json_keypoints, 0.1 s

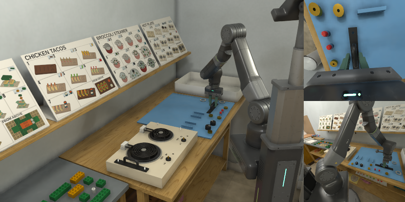R 546 129 43, 0 0 -100, 53 85 0, 27. Base. Camera -1192 588 830, 92 -3 -39, -4 -100 -3
{"arm": {"points": [545.4, 128.4, 163.0, 533.4, 108.9, 42.9, 558.5, 148.7, 43.1]}, "base": [0.0, 0.0, 0.000]}

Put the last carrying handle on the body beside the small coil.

{"arm": {"points": [545.4, 128.5, 163.0, 540.7, 120.4, 43.0, 551.4, 137.3, 43.1]}}
